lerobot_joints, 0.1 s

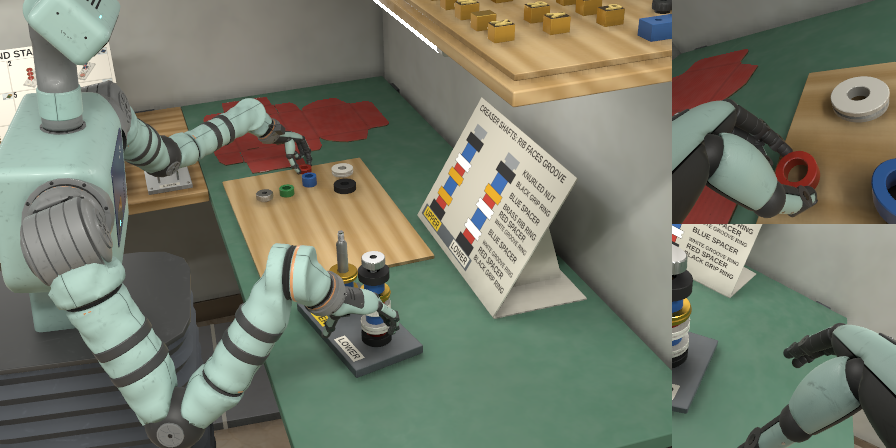R joints 21 13 11 129 77 -131 68, 440 -220 967, 0 34 -94, 100 0 0, 81, tips 13 -10 103, 18 89 104, 3 90 105. L joints 16 45 35 56 63 -63 26, 447 683 824, 28 -25 -93, -67 -75 0, 20, tips 13 -16 105, 13 -61 106, 6 -37 62. Torso joints 272. Base. Camera 293 -1304 1765, 10 87 -49, 99 -15 -6
{"right_j1.pos": 20.6, "right_j2.pos": 13.0, "right_j3.pos": 11.2, "right_j4.pos": 128.8, "right_j5.pos": 77.4, "right_j6.pos": -131.0, "right_j7.pos": 68.2, "right_grip.pos": 100, "right_thumb_x.pos": 12.6, "right_thumb_y.pos": -10.3, "right_thumb_z.pos": 103.3, "right_index_x.pos": 17.8, "right_index_y.pos": 89.0, "right_index_z.pos": 104.3, "right_middle_x.pos": 3.4, "right_middle_y.pos": 89.6, "right_middle_z.pos": 105.3, "left_j1.pos": 15.8, "left_j2.pos": 44.8, "left_j3.pos": 34.6, "left_j4.pos": 56.3, "left_j5.pos": 62.5, "left_j6.pos": -63.4, "left_j7.pos": 25.9, "left_grip.pos": 25, "left_thumb_x.pos": 12.7, "left_thumb_y.pos": -16.0, "left_thumb_z.pos": 104.5, "left_index_x.pos": 12.8, "left_index_y.pos": -61.2, "left_index_z.pos": 105.9, "left_middle_x.pos": 5.7, "left_middle_y.pos": -36.9, "left_middle_z.pos": 61.8, "t1.pos": 271.6, "forward.pos": 0.0, "left.pos": 0.0, "turn_left.pos": 0.0}

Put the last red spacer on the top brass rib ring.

{"right_j1.pos": 20.6, "right_j2.pos": 13.0, "right_j3.pos": 11.2, "right_j4.pos": 128.8, "right_j5.pos": 77.4, "right_j6.pos": -131.0, "right_j7.pos": 68.2, "right_grip.pos": 100, "right_thumb_x.pos": 12.6, "right_thumb_y.pos": -10.3, "right_thumb_z.pos": 103.3, "right_index_x.pos": 17.8, "right_index_y.pos": 89.0, "right_index_z.pos": 104.3, "right_middle_x.pos": 3.4, "right_middle_y.pos": 89.6, "right_middle_z.pos": 105.3, "left_j1.pos": 15.7, "left_j2.pos": 45.0, "left_j3.pos": 34.6, "left_j4.pos": 56.6, "left_j5.pos": 62.7, "left_j6.pos": -63.7, "left_j7.pos": 26.2, "left_grip.pos": 7, "left_thumb_x.pos": 13.7, "left_thumb_y.pos": -23.0, "left_thumb_z.pos": 103.6, "left_index_x.pos": 13.8, "left_index_y.pos": -53.2, "left_index_z.pos": 104.0, "left_middle_x.pos": 5.7, "left_middle_y.pos": -36.9, "left_middle_z.pos": 60.8, "t1.pos": 271.6, "forward.pos": 0.0, "left.pos": 0.0, "turn_left.pos": 0.0}
